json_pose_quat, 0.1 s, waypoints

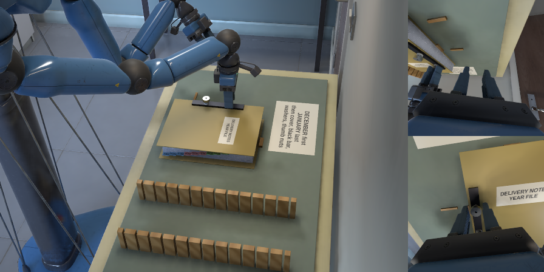R 521 249 97, 0 -1 -100, 7 -100 1, 32. L 429 454 148, 61 -22 -77, 33 94 0, 31. Base. Camera 792 -1097 1214, -19 71 -68, 98 21 -6
{"right": {"position": [0.521, 0.249, 0.097], "rotation": [0.003, 0.999, 0.035, -0.001], "gripper": 0.032}, "left": {"position": [0.429, 0.454, 0.148], "rotation": [0.337, 0.159, 0.926, -0.059], "gripper": 0.031}, "base": [0.000, 0.000, 0.000]}

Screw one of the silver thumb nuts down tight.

{"right": {"position": [0.521, 0.249, 0.098], "rotation": [0.003, 0.967, 0.255, 0.000], "gripper": 0.000}, "left": {"rotation": [0.335, 0.157, 0.927, -0.058]}, "base": [0.000, 0.000, 0.001]}
